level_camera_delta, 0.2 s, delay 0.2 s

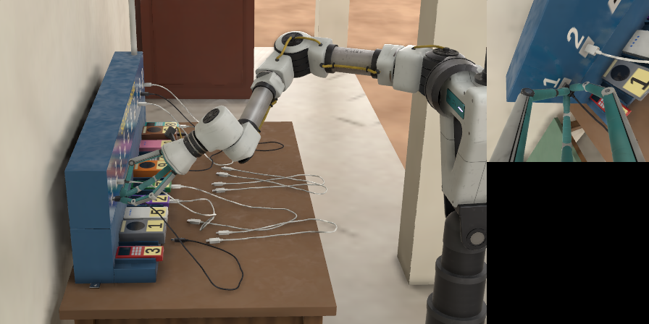R -281 844 1712, -80 60 -2, 60 80 2, 5, tips 0 -2 195, 11 4 198, -12 4 198. Base. Camera 1052, 0 40 91, 100 0 0

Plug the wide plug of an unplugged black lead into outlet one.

R494499501500500497506t500504498i473490488m528492488 B500500500
